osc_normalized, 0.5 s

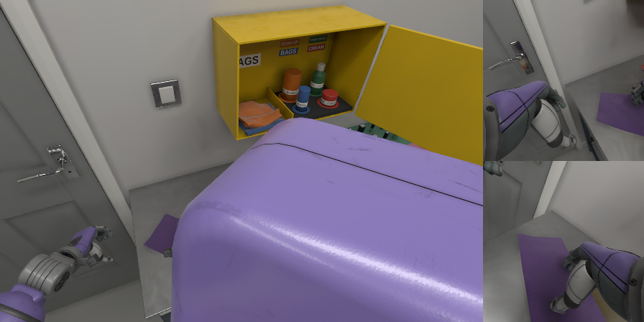R 569 -3 16, 1 3 -100, 100 1 1, 68, tips 15 5 124, 21 88 125, 4 89 126, -13 89 122. L 588 220 103, 13 -31 -94, -99 0 -14, 58, tips 15 -10 124, 21 -83 125, 4 -83 125, -13 -84 122. Base. Camera 109 11 824, 65 -29 -70, -39 -92 2

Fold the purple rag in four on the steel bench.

[-0.013, -0.006, -0.001, 0.002, -0.006, -0.478, -0.42, 0.000, 0.000, 0.000, 0.000, 0.000, 0.000, 0.000, 0.000, 0.000, 0.000, 0.000, 0.000, 0.000, 0.000, 0.000, 0.000, 0.000, 0.000, -0.20, 0.000, 0.000, 0.000, 0.000, 0.000, 0.000, 0.000, 0.000, 0.000, 0.000, 0.000, 0.000, 0.000, 0.000, 0.000]
